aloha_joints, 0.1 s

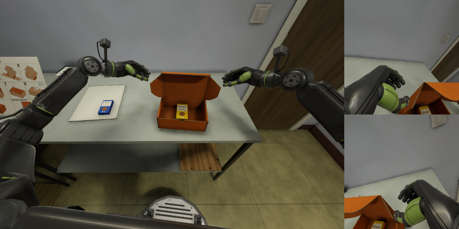R joints 61 55 -50 94 87 -44 56, 592 -181 1035, 9 83 -55, 99 -12 -3, 29, tips 15 25 124, 21 69 125, 4 69 125, -12 70 122, -27 71 110. L joints 60 51 -47 90 90 -48 49, 600 179 1034, 4 -84 -55, -100 -7 3, 29, tips 15 -25 124, 21 -69 125, 4 -69 125, -12 -69 121, -28 -71 109. Torso joints 382. Base. Head 6 49. Camera 100 8 1348, 66 7 -75, 10 -99 0
[1.051, 0.897, -0.815, 1.564, 1.579, -0.837, 0.855, 0.30, 0.015, -0.025, 0.124, 0.021, -0.069, 0.125, 0.004, -0.069, 0.125, -0.012, -0.069, 0.121, -0.028, -0.071, 0.109, 1.071, 0.958, -0.878, 1.646, 1.521, -0.777, 0.973, 0.30, 0.015, 0.025, 0.124, 0.021, 0.069, 0.125, 0.004, 0.069, 0.125, -0.012, 0.070, 0.122, -0.027, 0.071, 0.110, 0.382, 0.000, 0.000, 0.000, 0.101, 0.849]

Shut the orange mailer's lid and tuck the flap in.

[1.042, 0.760, -0.728, 1.269, 1.887, -0.987, 0.404, 0.31, 0.015, -0.025, 0.124, 0.021, -0.070, 0.125, 0.004, -0.069, 0.125, -0.013, -0.070, 0.122, -0.028, -0.071, 0.109, 1.033, 0.840, -0.787, 1.381, 1.879, -0.887, 0.492, 0.31, 0.016, 0.025, 0.124, 0.022, 0.069, 0.125, 0.004, 0.069, 0.125, -0.012, 0.070, 0.122, -0.027, 0.071, 0.110, 0.382, 0.000, 0.000, 0.000, 0.101, 0.849]
